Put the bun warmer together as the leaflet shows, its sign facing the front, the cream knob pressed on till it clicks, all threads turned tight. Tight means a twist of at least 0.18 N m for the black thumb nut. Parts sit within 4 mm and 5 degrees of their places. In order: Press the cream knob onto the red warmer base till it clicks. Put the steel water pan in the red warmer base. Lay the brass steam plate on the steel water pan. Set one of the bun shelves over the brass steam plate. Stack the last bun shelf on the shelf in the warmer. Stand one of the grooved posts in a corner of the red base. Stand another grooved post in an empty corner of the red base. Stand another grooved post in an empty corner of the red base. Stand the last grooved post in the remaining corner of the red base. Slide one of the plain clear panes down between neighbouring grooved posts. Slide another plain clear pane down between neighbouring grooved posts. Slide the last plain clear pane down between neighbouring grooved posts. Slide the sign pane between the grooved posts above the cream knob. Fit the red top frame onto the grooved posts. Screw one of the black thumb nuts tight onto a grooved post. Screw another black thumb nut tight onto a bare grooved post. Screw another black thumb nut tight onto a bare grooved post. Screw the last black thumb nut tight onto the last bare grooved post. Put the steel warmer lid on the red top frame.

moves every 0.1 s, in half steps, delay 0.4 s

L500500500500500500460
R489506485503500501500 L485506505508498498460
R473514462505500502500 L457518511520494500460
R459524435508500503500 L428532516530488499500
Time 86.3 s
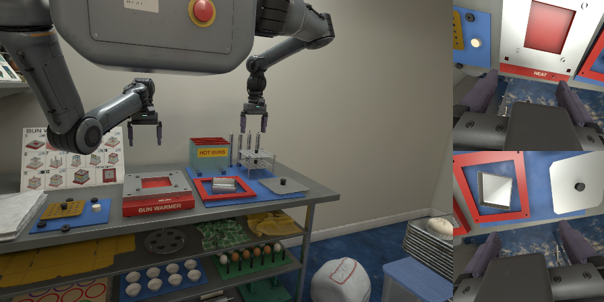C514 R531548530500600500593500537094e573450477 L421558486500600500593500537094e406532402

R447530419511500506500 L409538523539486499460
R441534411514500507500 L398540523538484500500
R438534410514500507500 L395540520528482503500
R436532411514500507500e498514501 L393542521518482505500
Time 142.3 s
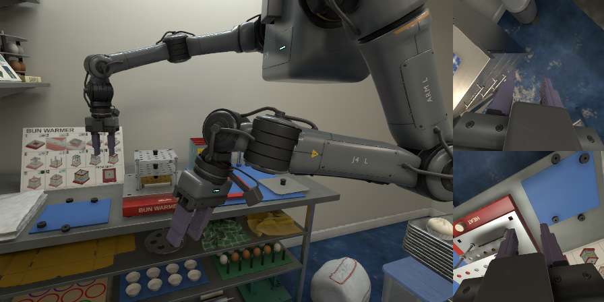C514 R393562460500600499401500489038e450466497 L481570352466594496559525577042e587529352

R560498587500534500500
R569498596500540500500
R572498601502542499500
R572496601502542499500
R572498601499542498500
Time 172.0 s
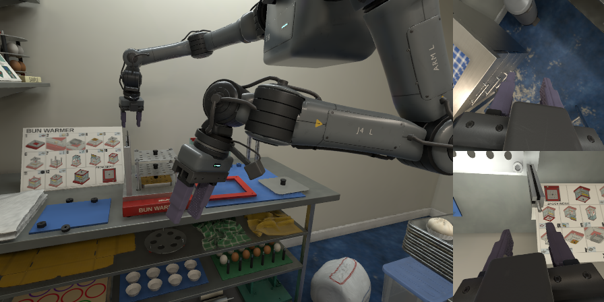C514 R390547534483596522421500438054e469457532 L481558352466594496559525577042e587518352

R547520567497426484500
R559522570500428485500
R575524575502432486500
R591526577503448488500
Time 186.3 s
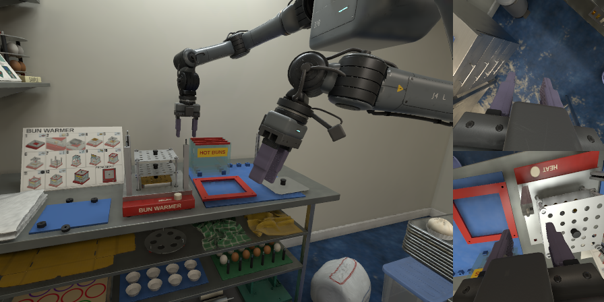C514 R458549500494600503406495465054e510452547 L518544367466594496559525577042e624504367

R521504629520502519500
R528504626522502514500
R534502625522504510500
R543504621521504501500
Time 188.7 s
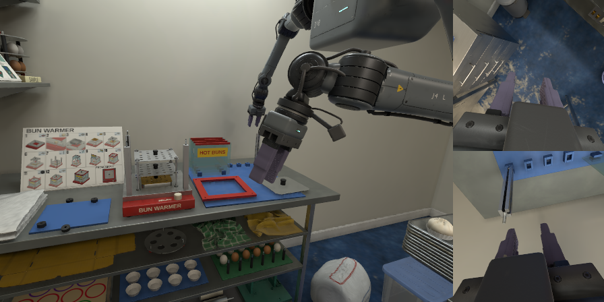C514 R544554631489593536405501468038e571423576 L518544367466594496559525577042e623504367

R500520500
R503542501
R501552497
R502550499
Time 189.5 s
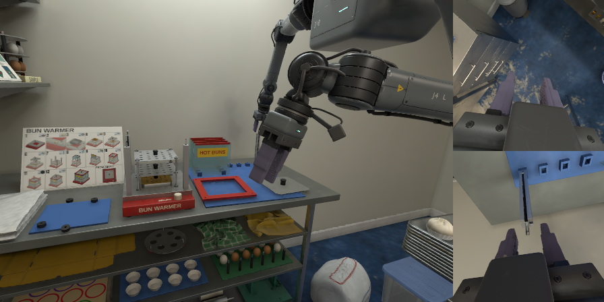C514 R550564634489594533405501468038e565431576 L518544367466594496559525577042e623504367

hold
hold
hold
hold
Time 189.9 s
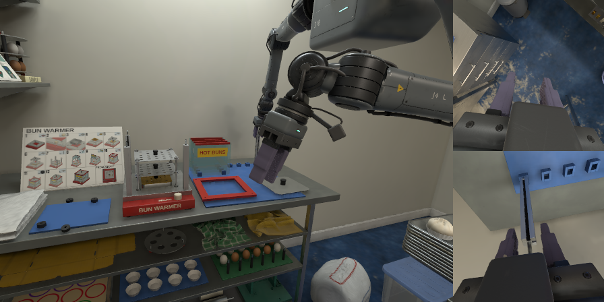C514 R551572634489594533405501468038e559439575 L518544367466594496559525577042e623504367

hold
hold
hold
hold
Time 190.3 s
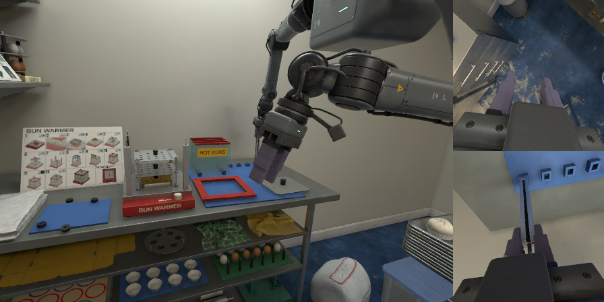C514 R551572634489594534405501468020e559439575 L518544367466594496559525577042e623504367

hold
R503500501
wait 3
R498464496
R495432485e544422508 Le500500500
R482438447
R464466404
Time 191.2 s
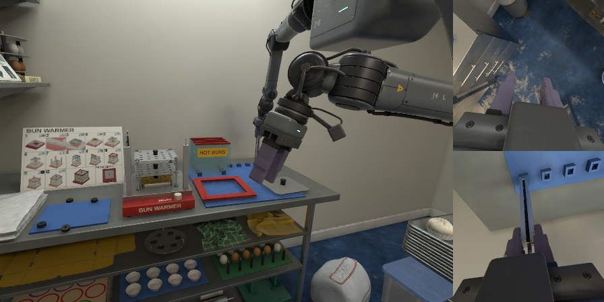C514 R551572634489594533405500468020e559439575 L518544367466594496559525577042e623504367

R447484381
R439490387
R427492395
R419494399498498501500
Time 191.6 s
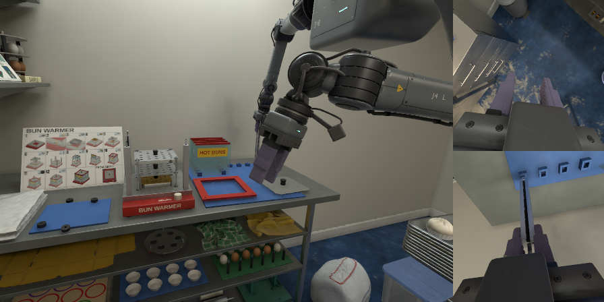C514 R550562629490593534405501468020e566427576 L518544368466594496559525577042e624504367

R410494407
R403494415
R396494423500500500500
R392494429
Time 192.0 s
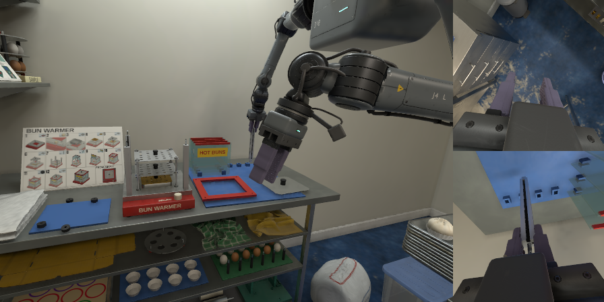C514 R536559604489593534405501468020e569422576 L518544367466594496559525577042e624504367

R386492436
R383492440500498500500
R385492443
R384494446e418548470
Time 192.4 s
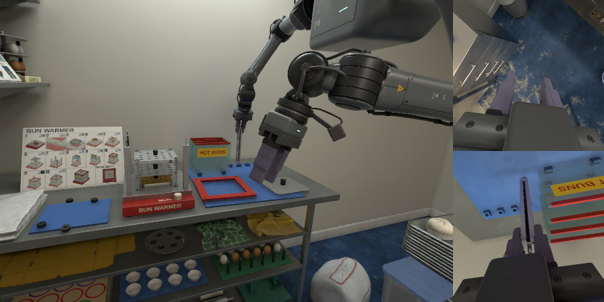C514 R515557584489594533406501467020e562428576 L518544367466594496559525577042e623504367

R382494447
R380490446
R384492441
R387492438501498502500
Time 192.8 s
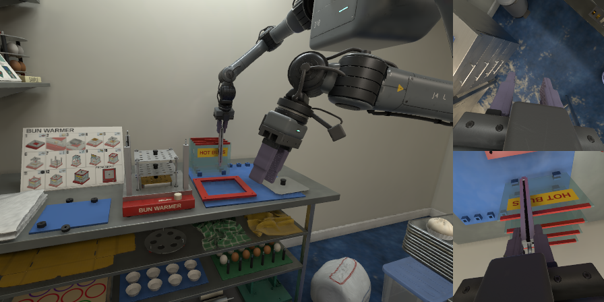C514 R490556571489594533406501466020e548440573 L518544367466594496559525577042e623504367

R390492434
R395494436
R422504451
R453512469
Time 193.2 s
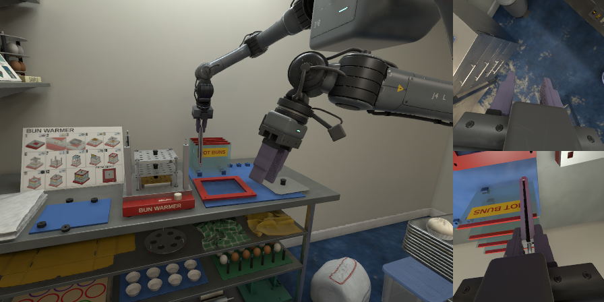C514 R464554558489594533406501466020e528450563 L518544367466594496559525577042e623504367

R481512487
hold
hold
hold
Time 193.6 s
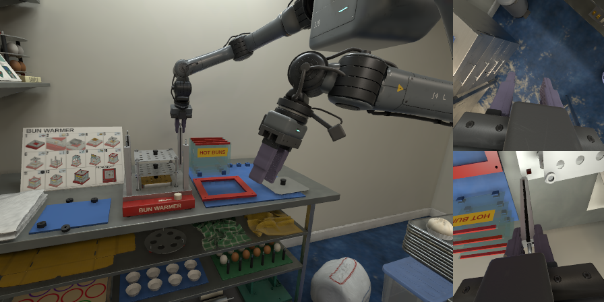C514 R442554545488594533406501465020e511456547 L518544367466594496559525577042e623504367

hold
R501502497
R505506496
R506508495
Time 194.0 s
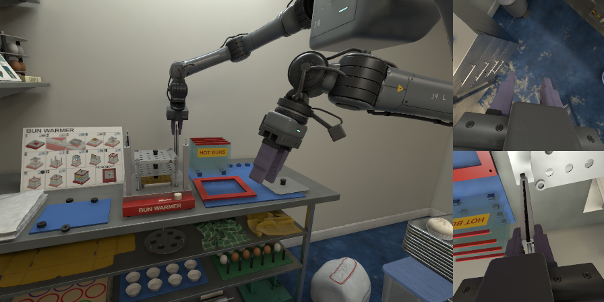C514 R439555543488593534406501465020e509457544 L518544367466594496559525577042e623504367

R505508497
R502508499
R500510500
R500512500
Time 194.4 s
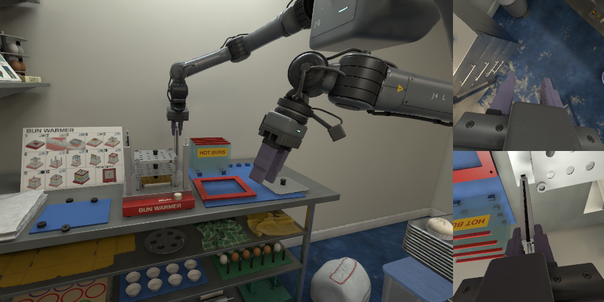C514 R440556543488593534406501465020e509457544 L518544367466594496559525577042e623504367

R501512502
R501510502
R500510500
R500510500
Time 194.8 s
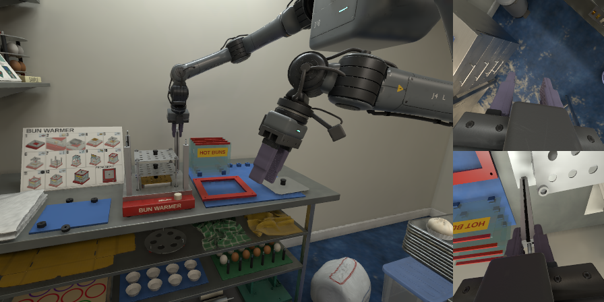C514 R440558542488593534406500465020e509458544 L518544367466594496559525577042e623504367

R500510500
R500508500
R500500500
hold
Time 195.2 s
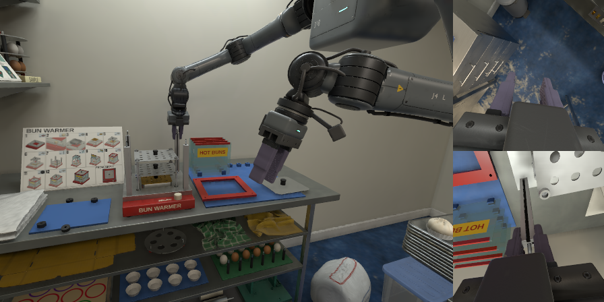C514 R440561542488593533406500465020e509459543 L518544367466594496559525577042e623504367

hold
hold
hold
hold
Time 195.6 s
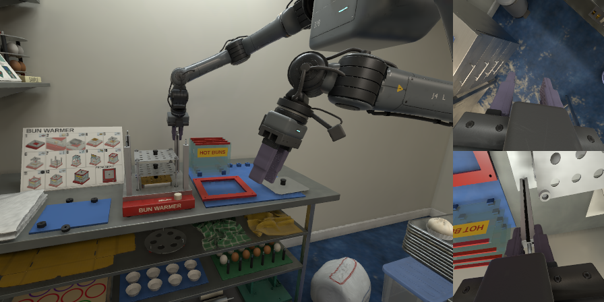C514 R440562542488593534406500465020e509460542 L518544367466594496559525577042e623504367

R500500500500500500534
hold
hold
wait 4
R500478500
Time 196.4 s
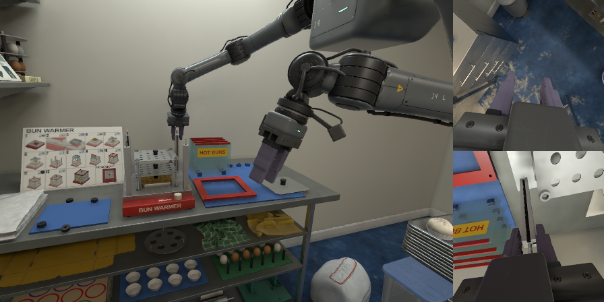C514 R440562542488593533406500465032e509460542 L518544367466594496559525577042e623504367

R500446500
R503428507502492499500
R511430515503482501500
R523448527505464502500
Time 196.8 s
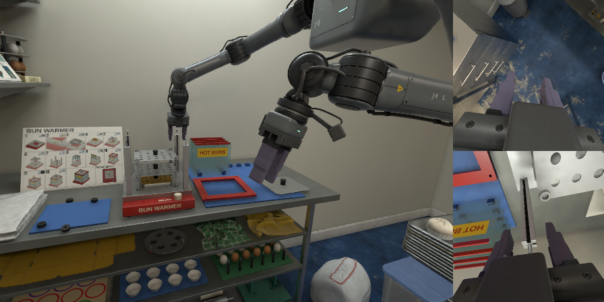C514 R440561542488593534406500465054e509460542 L518544367466594496559525577042e623504367

R536472545508444503468
R537488556507432506500
R528492560506428508500
R515490561506426508500
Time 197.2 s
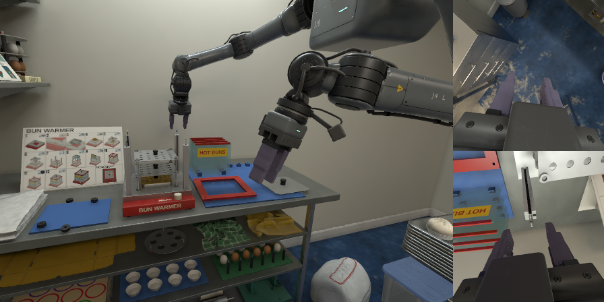C514 R442547544483593533410500456054e512453549 L518544367466594496559525577042e623504367

R508490565505426511500
R502488565503426512500
R499488569501426513500
R495488569499428512500
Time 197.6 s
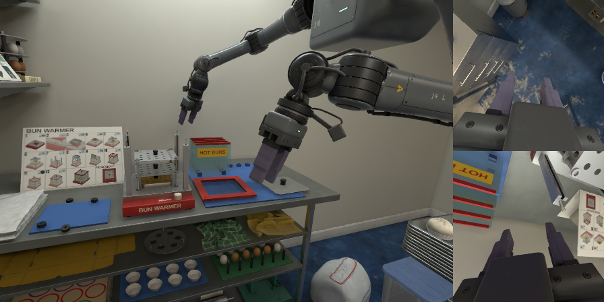C514 R449543557464590525444501417051e531445565 L518544367466594496559525577042e623504367

R495490571499430512500
R500488580498446510500
R508486598498468505500
R524484604499484503500
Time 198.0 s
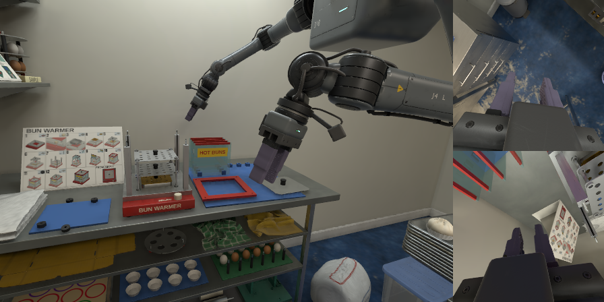C514 R449541571449586503496501400022e546438572 L518544367466594496559525577042e623504367

R547484600
R554488583
R542492557
R524496528
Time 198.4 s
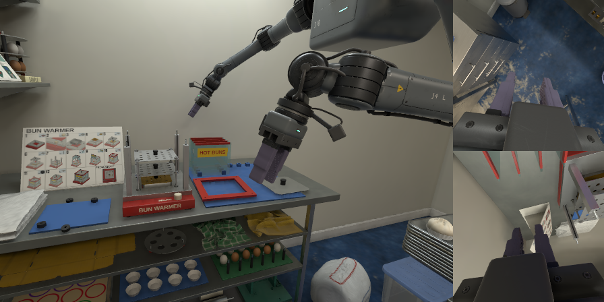C514 R450538591447583483530500405022e546439572 L518544367466594496559525577042e623504367

R510498511
hold
hold
hold
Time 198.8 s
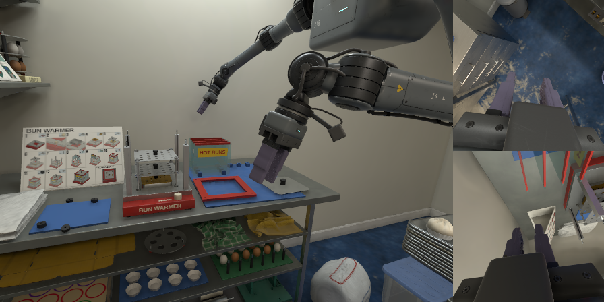C514 R460536606447583483532501405022e549438573 L518544367466594496559525577042e623504367

R500504500 L500504500e500504500
R500516500e498514501 L500516500e500516500
R500530500e498528501 L500530500e500530500
R499542498e497540499 L500542500e499538489
R502550499e496544497 L500550500e502538475
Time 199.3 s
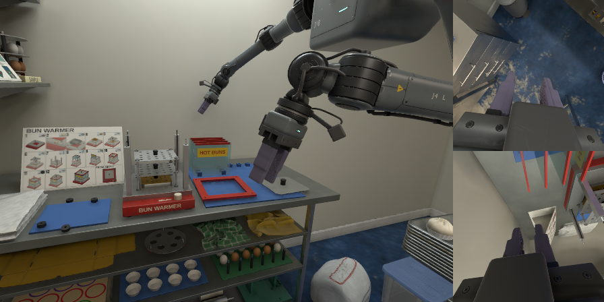C514 R461536607447583483531501405022e549438573 L518544367466594496559525577042e623504367

R502548499e497544499 L500548500e501538479
R500540500e500542500 L500540500e501540497
R501540502e500540500 L499540503e500540500
R500538500e500540500 L500538500e500540504
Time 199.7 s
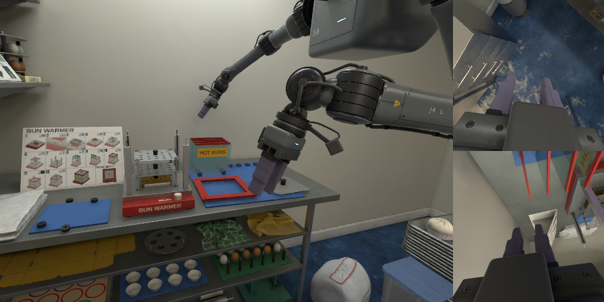C514 R461543607447583483531501405022e549444573 L518552367466594496559525577042e623510365

R499538498e500538500 L502538499e499540503
R500538500e498538501 L501538502e501540502
R498538501e500540500 L500540500e501542502
R500534500e503538501 L500532500e500544524
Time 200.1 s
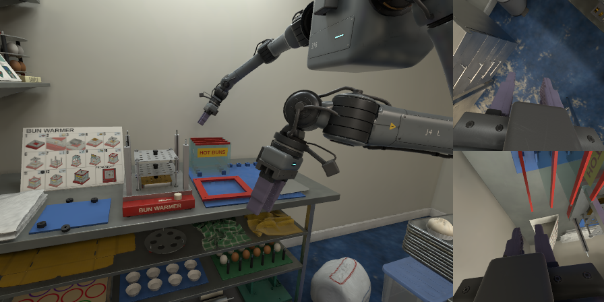C514 R461553607447583483531501405022e548453573 L518562367466594496559525577042e624518363

R500520500e505526502 L500518500e498534534
R501504502
hold
hold
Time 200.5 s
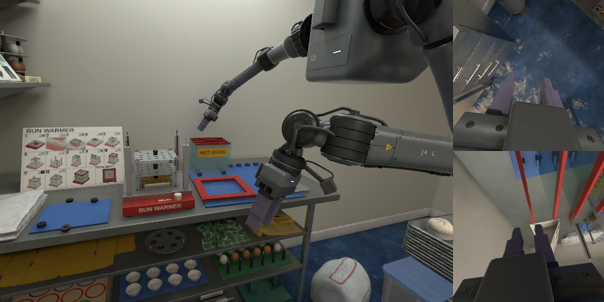C514 R461562607447583483531501405022e548462573 L518571367466594496559525577042e624527363

hold
hold
R522524499505498502500
R541546498510498502500
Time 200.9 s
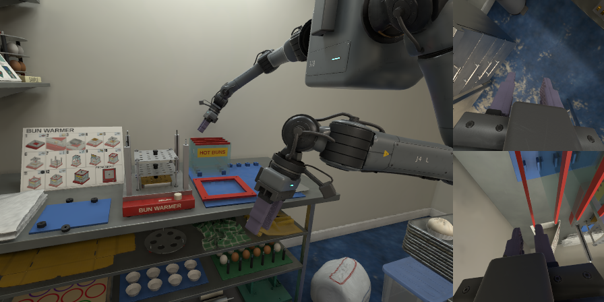C514 R461563607447583483531501405022e549465573 L518572367466594496559525577042e623532368

R537560498508500503500
R516560501
R504556503
R502548504500500500478
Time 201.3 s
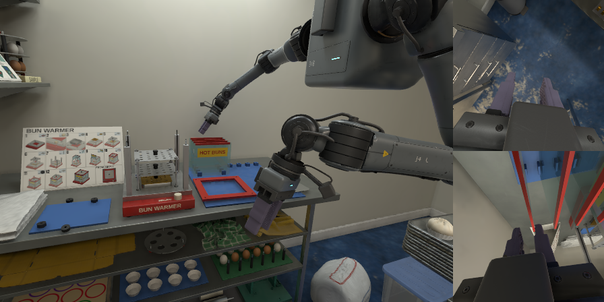C514 R464566607446583485532503405022e550465574 L518572367466594496559525577042e623532367

R501530502
hold
R498502501
hold
